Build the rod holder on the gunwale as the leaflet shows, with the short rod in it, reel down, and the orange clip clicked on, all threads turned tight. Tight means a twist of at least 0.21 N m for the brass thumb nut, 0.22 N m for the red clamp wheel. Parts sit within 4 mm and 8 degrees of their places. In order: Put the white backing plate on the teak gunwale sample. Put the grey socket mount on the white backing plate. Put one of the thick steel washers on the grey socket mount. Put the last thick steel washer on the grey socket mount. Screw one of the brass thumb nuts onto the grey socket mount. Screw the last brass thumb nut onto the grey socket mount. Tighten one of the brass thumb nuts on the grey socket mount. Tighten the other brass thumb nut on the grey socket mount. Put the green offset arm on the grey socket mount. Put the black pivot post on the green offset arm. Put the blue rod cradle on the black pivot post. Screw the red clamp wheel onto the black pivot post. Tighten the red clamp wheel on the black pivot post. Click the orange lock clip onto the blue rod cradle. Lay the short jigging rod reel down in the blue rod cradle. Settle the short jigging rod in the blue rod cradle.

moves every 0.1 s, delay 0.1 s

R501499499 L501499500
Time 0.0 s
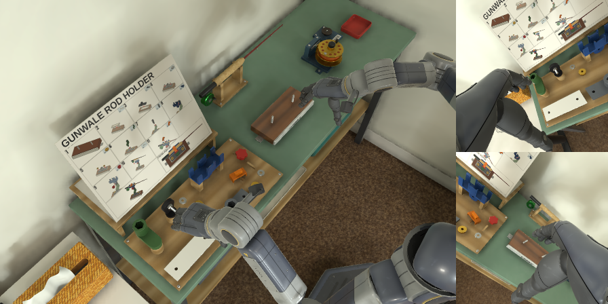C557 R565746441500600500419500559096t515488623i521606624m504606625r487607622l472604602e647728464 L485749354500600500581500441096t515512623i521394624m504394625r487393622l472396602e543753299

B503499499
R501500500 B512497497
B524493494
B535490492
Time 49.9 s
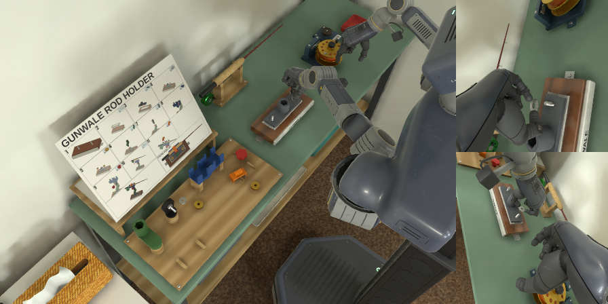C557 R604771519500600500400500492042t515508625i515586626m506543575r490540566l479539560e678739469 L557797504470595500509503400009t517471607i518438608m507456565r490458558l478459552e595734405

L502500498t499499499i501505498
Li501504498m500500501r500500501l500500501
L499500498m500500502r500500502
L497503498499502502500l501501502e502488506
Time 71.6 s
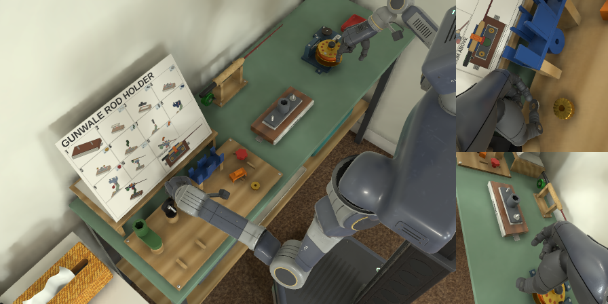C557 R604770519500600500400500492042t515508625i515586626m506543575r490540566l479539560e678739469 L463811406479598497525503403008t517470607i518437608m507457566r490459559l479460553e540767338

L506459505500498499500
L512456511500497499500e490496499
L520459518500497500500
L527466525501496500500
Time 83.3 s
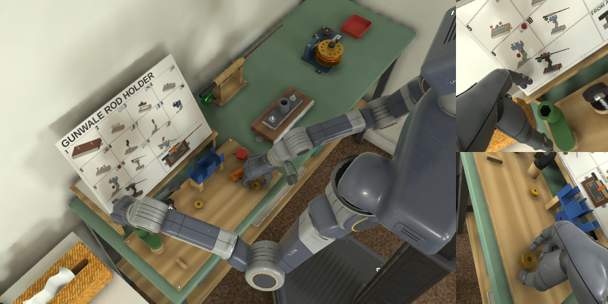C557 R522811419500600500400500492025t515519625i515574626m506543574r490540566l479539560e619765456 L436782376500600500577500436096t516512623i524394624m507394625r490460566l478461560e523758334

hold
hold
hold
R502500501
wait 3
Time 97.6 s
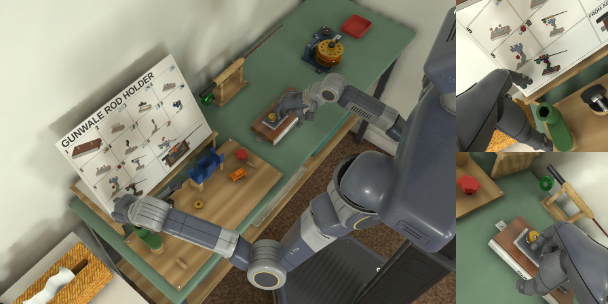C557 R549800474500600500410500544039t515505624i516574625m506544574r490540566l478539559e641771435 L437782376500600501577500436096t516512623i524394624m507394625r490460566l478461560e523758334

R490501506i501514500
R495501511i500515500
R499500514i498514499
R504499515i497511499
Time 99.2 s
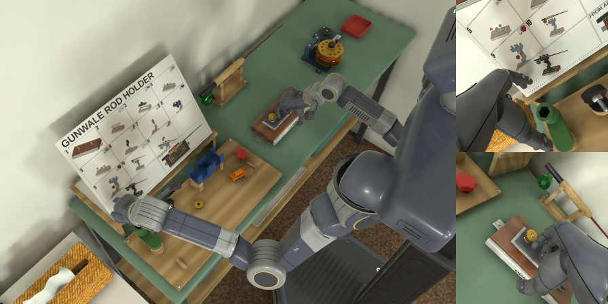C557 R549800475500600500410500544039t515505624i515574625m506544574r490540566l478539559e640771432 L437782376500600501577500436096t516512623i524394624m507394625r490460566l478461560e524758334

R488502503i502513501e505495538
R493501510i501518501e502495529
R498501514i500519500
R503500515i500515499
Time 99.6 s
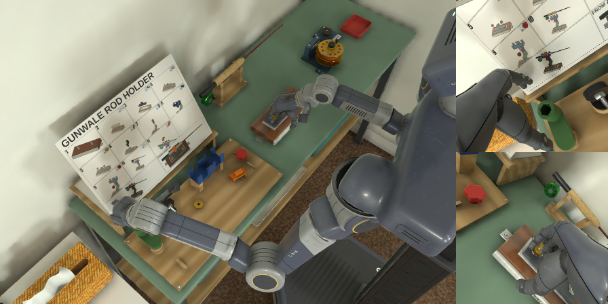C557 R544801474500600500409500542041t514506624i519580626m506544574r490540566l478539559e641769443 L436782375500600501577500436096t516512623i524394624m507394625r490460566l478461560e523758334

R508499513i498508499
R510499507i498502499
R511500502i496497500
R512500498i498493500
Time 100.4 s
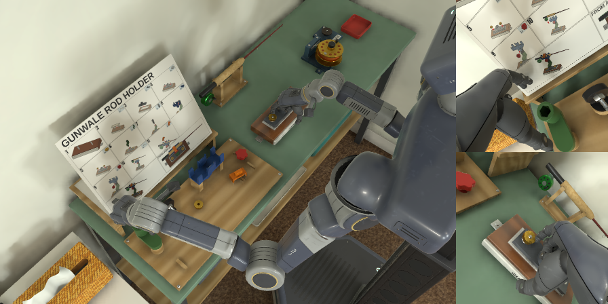C557 R550801480500600500410500543049t514505624i513595624m506544574r490540566l478539559e642770436 L436782376500600501577500436096t516512623i524394624m507394625r490460566l478461560e523758334

Ri503489501
hold
Ri503495501
R500500497
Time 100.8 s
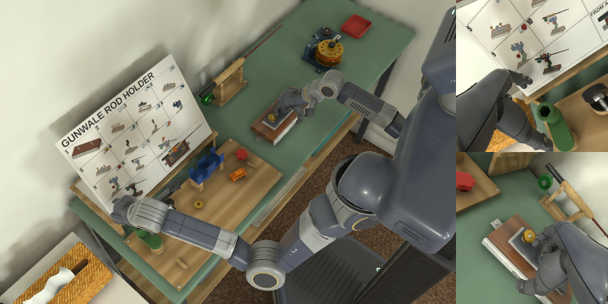C557 R550801480500600500410500543044t515505624i514584625m506544574r490540566l478539559e642770436 L437782376500600501577500436096t516512623i524394624m507394625r490460566l478461560e523758334

Ri503499501
R501501495i503501501
R503501492i503502501
R503500491i503502500
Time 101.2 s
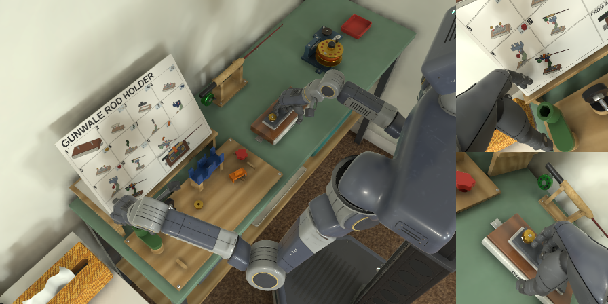C557 R551801479500600500410500544044t514505624i514585626m506544574r490540566l478539559e641771432 L437782376500600501577500436096t516512623i524394624m507394625r490460566l478461560e523758334

R501500490i503501500e499500493
R499500489i504501500e501500498
R497500489i504503500e501500498
R496500489i504505500
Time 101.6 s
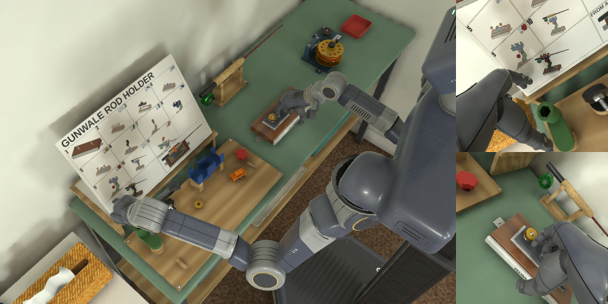C557 R552801478500600501410500544043t514505624i515582626m506544574r490540566l478539559e640771429 L437782376500600501577500436096t516512623i524394624m507394625r490460566l478461560e523758334

R495501490i503509500
R495501491i502511500
R494501492i502513499
R493501493i502516499e498501502
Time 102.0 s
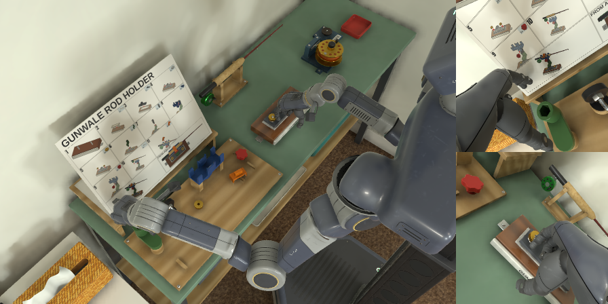C557 R551801475500600500410500544041t514506624i516580626m506544574r490540566l478539559e640771429 L437782376500600501577500436096t516512623i524394624m507394625r490460566l478461560e523758334

R501500500500500500500i501518499e501500500
R504501501500500500500i501521498e503499500
Ri500521498
Ri500521497
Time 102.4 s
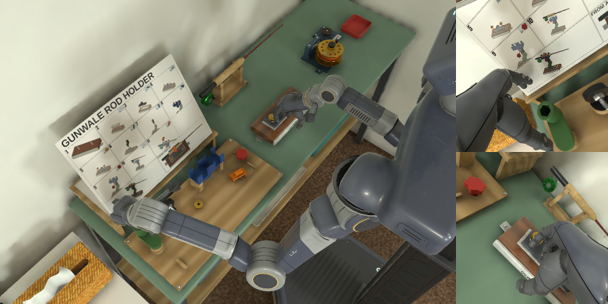C557 R550800474500600500410500543042t514506624i518581626m506544574r490540566l478539559e640771429 L436782376500600501577500436096t516512623i524394624m507394625r490460566l478461560e523758334

Ri499522497
Ri499522497
Ri498523496
Ri498524496
Ri497525495
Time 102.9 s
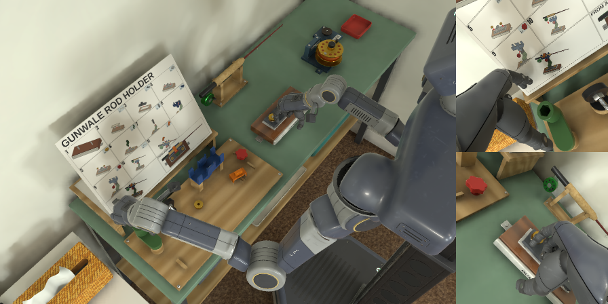C557 R551801474500600500410500543043t515505624i518584626m506544574r490540566l478539559e640771429 L437782376500600501577500436096t516512623i524394624m507394625r490460566l478461560e523758334

Ri496525495
Ri496526495
Ri495527494
hold
Ri495528493
hold
Ri495529493
Ri495530492
hold
R499500505501501501500i496531492
hold
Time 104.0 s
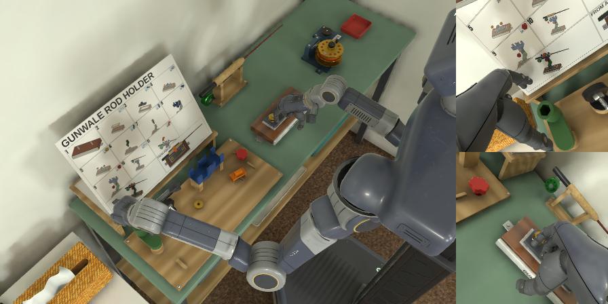C557 R551801473501600499409501542044t515505624i515585626m506544574r490540566l478539559e640771429 L437782376500600501577500436096t516512623i524394624m507394625r490460566l478461560e523758334

R499500506i496531491
Ri496532491
hold
Ri496532491
hold
Ri496533490
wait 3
Ri497534490
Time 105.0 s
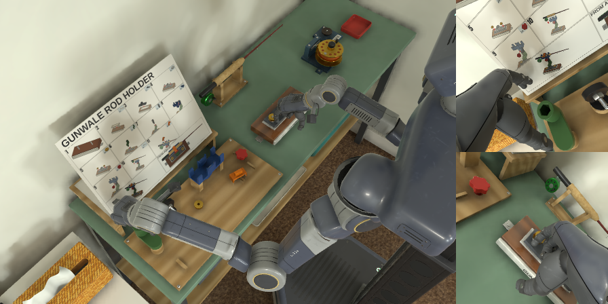C557 R551801473501600499409501542045t515505624i515587626m506544574r490540566l478539559e640771430 L437782376500600501577501436096t516512623i524394624m507394625r490460566l478461560e523758334

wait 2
R498500505501501501500
R498501505e506499510
Re511497520
Re512496524
Ri496532490e512494526
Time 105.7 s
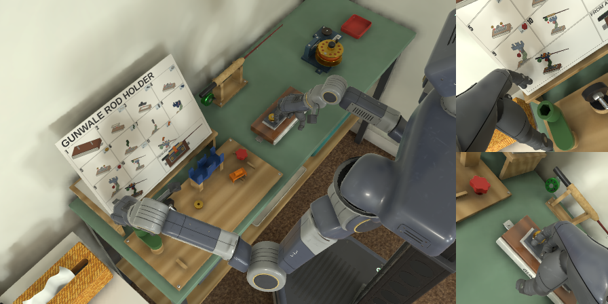C557 R552801473501600500409501542045t515505624i515587626m506544574r490540566l478539559e645770437 L437782376500600501577501436096t516512623i524394624m507394625r490460566l478461560e523758334

R498496504500501501500t501509500i499502499e509495522
R500488501t501513501i500492500e504497512
R497475496501499501500t500512500i500490500
R493465488501496500500t500503500i501488500
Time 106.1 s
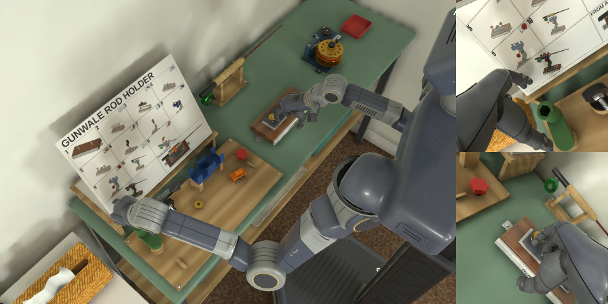C557 R551797473500600500409500542035t515515625i515585625m506544574r490540566l478539559e646768443 L436782376500600501577500436096t516512623i524394624m507394625r490460566l478461560e523758334

R485464480502494500500t499501500i500496500
R474473471503492500500t500501500i500496500
R466483466503491500500e469487541
R463491464502490500500i500495500e464486536
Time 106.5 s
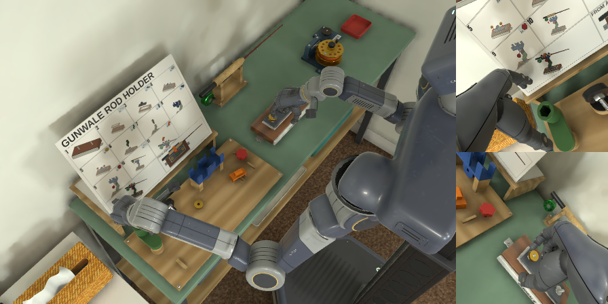C557 R544785465500600503406499534028t515517625i515577626m506544574r490540566l478539559e639767453 L437782376500600501577500436096t516512623i524394624m507394625r490460566l478461560e523758334

R462495462502490500500t501507499i501491499m500500498r500500498l501500499e460487525
R463498461502491501500t500501500i500500499m500500501r500500501l501500501e457487517
R463499462503492501500i500502500r500500501e456486511
R464499462503492501500l500500501e454484506
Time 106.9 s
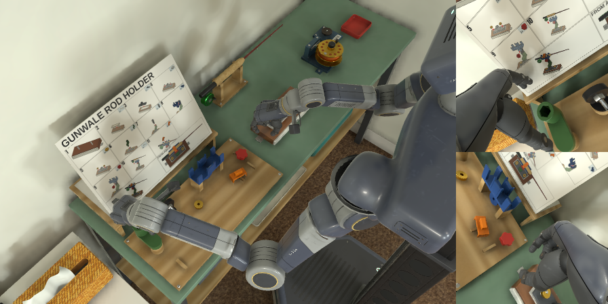C557 R525782447500600507402499519021t515521624i516571625m506544574r490540565l479539559e616759466 L436782376500600501577500436096t516512623i524394624m507394625r490460566l478461560e523758334

R464499462502491500500
R464500463502491500500
R463500463502492501500
R464500463502492501500
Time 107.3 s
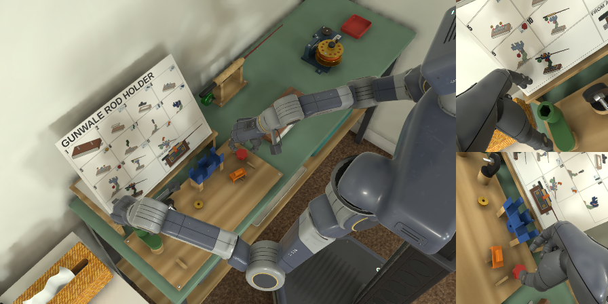C557 R508782431500599511400499506025t515519624i515574625m506544575r490540566l479539560e596751464 L436782376500600501577500436096t516512623i524394624m507394625r490460566l478461560e524758334

R464500463502491501500e459479483
R464502463503491500500e461477480
R465506464503491500500e465479474
R466512465503489501500e470482470
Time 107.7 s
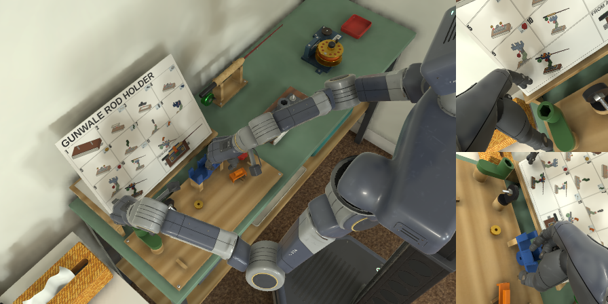C557 R493782416499599514400500495025t515519624i515574625m506544575r490540566l479539560e582743457 L436782376500600501577500436096t516512623i524394624m507394625r490460566l478461560e524758334

R470521470502491501500
R477531478
R486533487
R494527495
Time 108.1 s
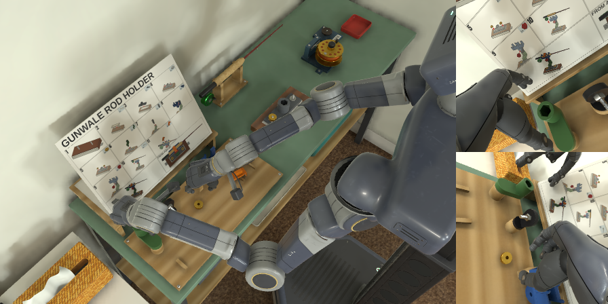C557 R478793401497599517401500484025t515519624i515574625m506544575r490540566l479539560e571737440 L436782376500600501577500436096t516512623i524394624m507394625r490460566l478461560e524758334

R500517500
R502507501
hold
hold
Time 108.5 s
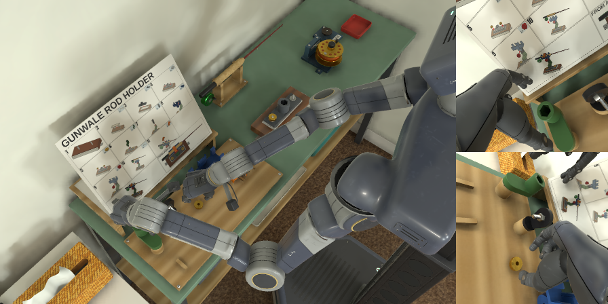C557 R477799401497599517401500484025t515519624i515574625m506544575r490540566l479539560e571738439 L436782376500600501577500436096t516512623i524394624m507394625r490460566l478461560e524758334

hold
hold
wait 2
R501502502500497500500
R501505502501493500500
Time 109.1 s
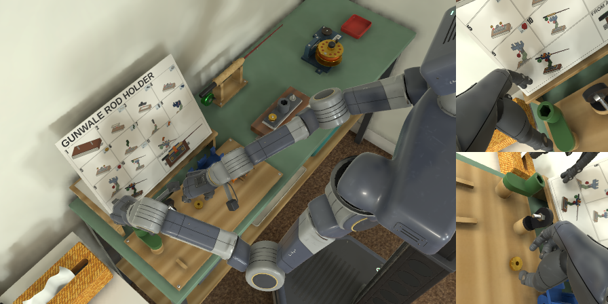C557 R477800401496599517402499483025t515519624i515574625m506544575r490540566l479539560e571738439 L436782376500600501577500436096t516512623i524394624m507394625r490460566l478461560e524758334

R502509503501491500500
R502511503500489500500
R502515503500492500500
R501517502500496500500
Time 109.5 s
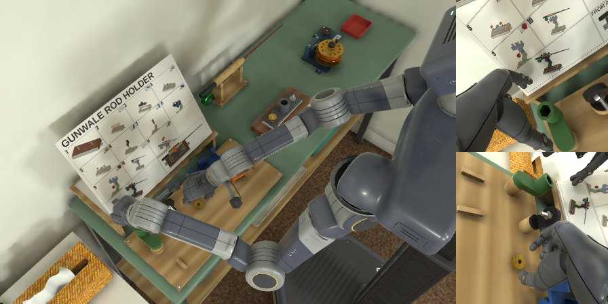C557 R477804402494598517405500469025t515519624i515574625m506544575r490540566l479539560e572740439 L436782376500600501577500436096t516512623i524394624m507394625r490460566l478461560e524758334

R501515500
R502511500
R502506500
hold
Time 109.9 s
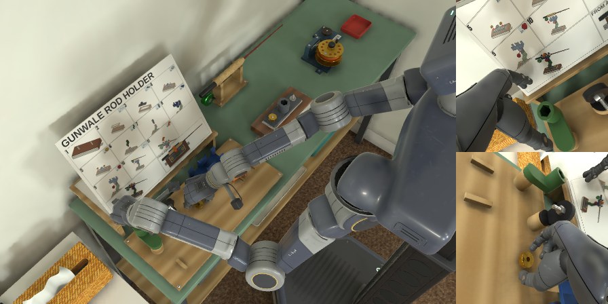C557 R477811402494598517406500467025t515519624i515574625m506544575r490540566l479539560e572740437 L436782376500600501577500436096t516512623i524394624m507394625r490460566l478461560e524758334

hold
Ri500501500
Ri499501500
hold
Rt500507500i500494500
Rt500512500i500488500
Rt500512500
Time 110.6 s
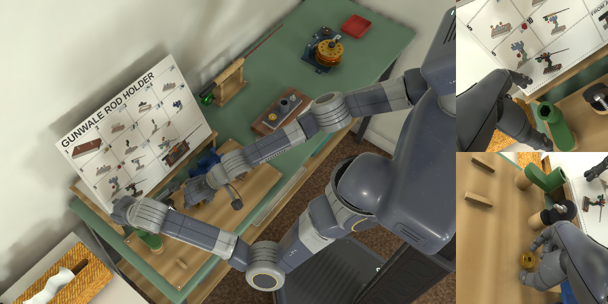C557 R477811402494598517406500467024t515520624i515574625m506544575r490540566l479539560e572740437 L436782376500600501577500436096t516512623i524394624m507394625r490460566l478461560e524758334

Rt500503500i500495500
Rt501505498i501494498m500500498r500500499l500500499
Rt501510496i502489496m500500497r500500497l500500497
Rt501513496i502487496m500500497l501500497
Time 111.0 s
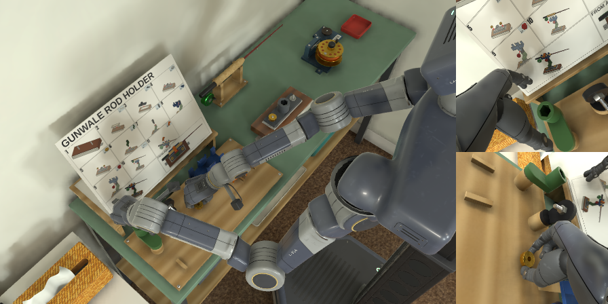C557 R477811402494598517406500467012t515527624i515566625m506544574r490540566l479539559e572740437 L436782376500600501577500436096t516512623i524394624m507394625r490460566l478461560e524758334

Rm500500497r500500497
R503496500t501513497i502488497m500500497r500500497l501501497
R503485500500501500500m500500497
R502472501500502500500m500500497r500500497e498493512
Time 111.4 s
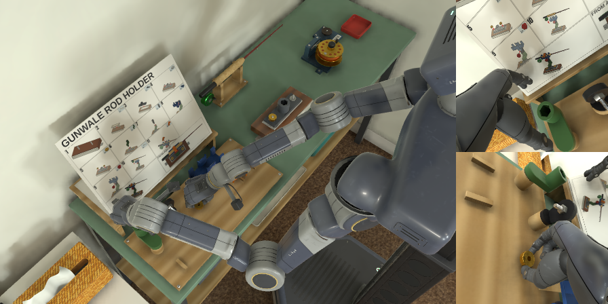C557 R477810402494598517406500467011t515528624i515565625m507544570r490540562l479539556e572740437 L436782376500600501577500436096t516512623i524394624m507394625r490460566l478461560e524758334

R505459505500504500500i502487496m500500497r500500497l500500498
R510453512500506500500
R517455520500508500500m500500497r500501497l500500498
R524462528500509500500
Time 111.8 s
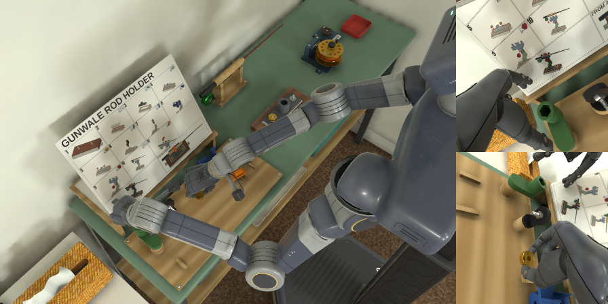C557 R479795405495598517404500473011t515529624i516565625m507544567r490540559l479540553e573739446 L436782376500600501577500436096t516512623i524394624m507394625r490460566l478461560e524758334

R530473536500510500500m500500497l500501499e521508531
R533483540500510500500m500501498r499501499l500501499e526510530
R535492542500509499500e530514526
R535498543500508499500e534516523
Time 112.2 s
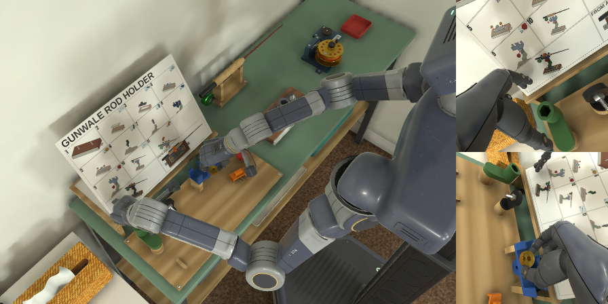C557 R491782420497598518401499487011t515529624i516565625m507545564r490541557l479541552e583742459 L436782376500600501577500436096t516512623i524394624m507394625r490460566l478461560e524758334

R535499543500508499500t502513497r500501499l500501499e536516519
R535499543500508499500e537514516
R535500543500508500500e538514513
R535500543500509500500e539513509
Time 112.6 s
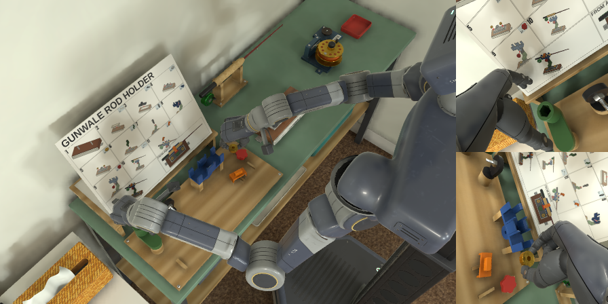C557 R506781439500598518400500499011t515529624i516565625m507545563r490542556l478542551e599750468 L436782376500600501577500436096t516512623i524394624m507394625r490460566l478461560e524758334

R536500542500509499500e538512505
R535500542500508499500e537510502
R535500542500508500500e537509500
R535499543501508500500
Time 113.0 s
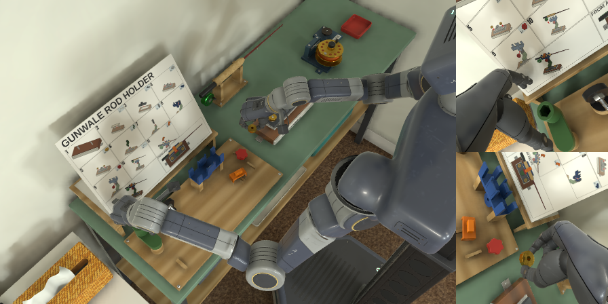C557 R523782460502599517401499514011t516529624i516565625m507545563r490543556l478542551e621757470 L436782376500600501577500436096t516512623i524394624m507394625r490460566l478461560e524758334

R535499543500508499500
R535500542500508499500
R534500542500508500500e528504494
R534500542500509500500e526502494
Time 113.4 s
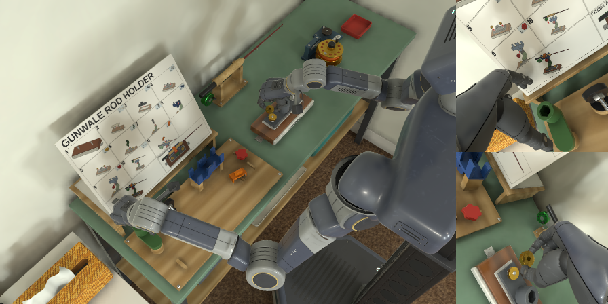C557 R536782477504598517403500525011t516529624i516565625m507545563r490543556l478542551e633759468 L436782376500600501577500436096t516512623i524394624m507394625r490460566l478461560e524758334

R535503542500510499500e523503492
R533508541500509499500e520503490
R530515537501507500500e518504488
R525519529501505500500
